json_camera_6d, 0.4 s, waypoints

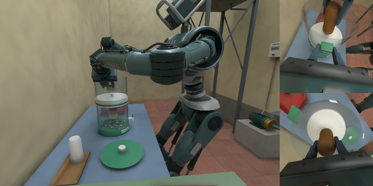R -181 -90 828, 3 97 23, 86 10 -50, 51. L -168 -40 714, -5 45 89, 100 -4 8, 40. Base. Camera 441, -2 -97 -23
{"right": {"position": [-0.181, -0.090, 0.828], "rotation": [0.513, -0.209, 0.833, 0.858, 0.096, -0.504], "gripper": 0.051}, "left": {"position": [-0.168, -0.040, 0.714], "rotation": [-0.071, -0.890, 0.450, 0.996, -0.040, 0.078], "gripper": 0.040}, "base": [0.000, 0.000, 0.000]}

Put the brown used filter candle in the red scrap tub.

{"right": {"position": [-0.183, -0.185, 0.813], "rotation": [0.727, -0.176, 0.664, 0.687, 0.151, -0.711], "gripper": 0.042}, "left": {"position": [-0.167, -0.046, 0.703], "rotation": [-0.069, -0.890, 0.450, 0.996, -0.039, 0.075], "gripper": 0.064}, "base": [0.000, 0.000, 0.000]}
